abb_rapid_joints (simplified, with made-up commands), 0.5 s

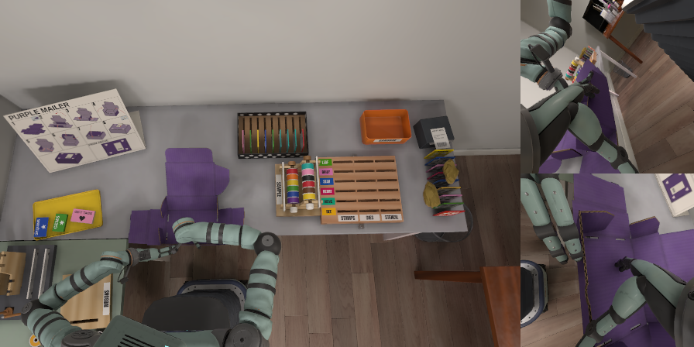R joints 74 30 -73 100 92 -97 76, 411 -3 833, -35 -27 -90, 71 55 -45, 81, tips 14 -32 89, 18 110 89, 3 111 90. L joints 22 59 -37 132 78 -56 -10, 350 120 839, 20 -15 -97, -17 97 -18, 81, tips 13 31 89, 18 -110 89, 2 -113 90. Torso joints 230. Base. Camera 276 -281 2206, 27 0 -96, -2 -100 -1
T_ROB_R: MoveAbsJ [73.7,30.4,-72.6,100.5,92.0,-96.6,75.8], v10, fine, tool0;
T_ROB_R: g_MoveTo 80.6;
T_ROB_R: Set_thumb [13.7,-31.6,88.6];
T_ROB_R: Set_index [18.0,109.9,89.5];
T_ROB_R: Set_middle [2.9,111.1,90.2];
T_ROB_L: MoveAbsJ [22.4,58.8,-37.4,131.9,77.5,-55.5,-10.3], v10, fine, tool0;
T_ROB_L: g_MoveTo 80.6;
T_ROB_L: Set_thumb [13.3,30.6,89.2];
T_ROB_L: Set_index [17.8,-110.0,89.4];
T_ROB_L: Set_middle [1.9,-112.5,89.6];
Set_torso [230.2];
Set_base [0.0,0.0,0.0];

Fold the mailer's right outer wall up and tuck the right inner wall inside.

T_ROB_R: MoveAbsJ [73.2,30.3,-72.8,100.0,92.1,-96.4,74.9], v10, fine, tool0;
T_ROB_R: Set_thumb [11.9,-31.6,88.6];
T_ROB_R: Set_index [18.0,110.6,89.6];
T_ROB_R: Set_middle [4.6,112.1,91.0];
T_ROB_L: MoveAbsJ [29.4,73.8,-33.7,123.4,113.3,-63.0,-15.9], v200, fine, tool0;
T_ROB_L: Set_thumb [13.1,30.3,89.5];
T_ROB_L: Set_index [17.7,-110.4,89.5];
T_ROB_L: Set_middle [2.9,-110.4,90.8];
Set_torso [228.7];
Set_base [-0.1,0.0,0.0];
